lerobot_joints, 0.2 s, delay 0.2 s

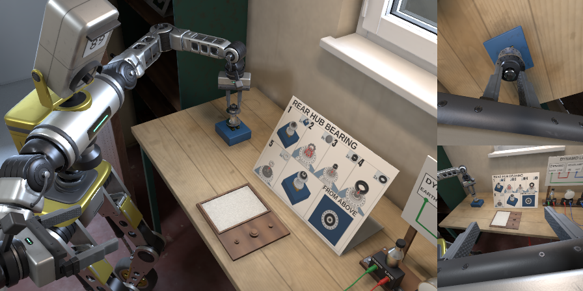R joints 16 64 47 103 -50 98 -32, 321 -373 441, 47 84 -26, 88 -46 10, 110. L joints 25 89 -23 104 -91 92 -65, 356 468 149, 0 0 -100, -98 -19 0, 27. Torso joints 418. Base. Camera 664 -742 1019, -22 73 -65, 96 29 0
{"right_j1.pos": 16.3, "right_j2.pos": 63.9, "right_j3.pos": 47.4, "right_j4.pos": 102.8, "right_j5.pos": -50.4, "right_j6.pos": 97.5, "right_j7.pos": -31.7, "right_grip.pos": 100, "left_j1.pos": 24.7, "left_j2.pos": 88.8, "left_j3.pos": -22.6, "left_j4.pos": 103.7, "left_j5.pos": -90.6, "left_j6.pos": 92.4, "left_j7.pos": -65.0, "left_grip.pos": 24, "t1.pos": 418.0, "forward.pos": 0.0, "left.pos": 0.0, "turn_left.pos": 0.0}

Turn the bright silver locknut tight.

{"right_j1.pos": 16.3, "right_j2.pos": 63.9, "right_j3.pos": 47.4, "right_j4.pos": 102.8, "right_j5.pos": -50.4, "right_j6.pos": 97.5, "right_j7.pos": -31.7, "right_grip.pos": 100, "left_j1.pos": 24.5, "left_j2.pos": 88.9, "left_j3.pos": -22.5, "left_j4.pos": 103.7, "left_j5.pos": -90.4, "left_j6.pos": 92.3, "left_j7.pos": -15.9, "left_grip.pos": 24, "t1.pos": 418.0, "forward.pos": -0.1, "left.pos": 0.0, "turn_left.pos": 0.0}
